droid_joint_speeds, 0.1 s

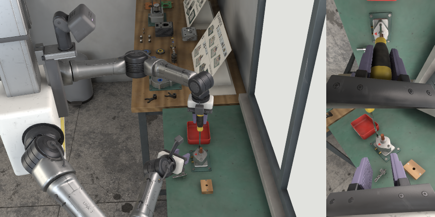R joints 49 55 -66 125 34 -34 -145, 507 -135 155, 64 64 -42, 71 -70 0, 36. L joints 86 8 -79 65 82 -97 -56, 620 3 207, 0 0 -100, 92 -39 0, 29. Torso joints 359. Base. Camera 249 -1225 1280, 14 77 -62, 98 -21 -4

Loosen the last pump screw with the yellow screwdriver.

[-0.01, -0.01, 0.00, 0.00, -0.02, -0.01, 0.01, 0.61, -0.08, 0.01, 0.15, 0.02, -0.11, -0.08, 2.04, 1.00, 0.000, 0.000, 0.000, 0.00]
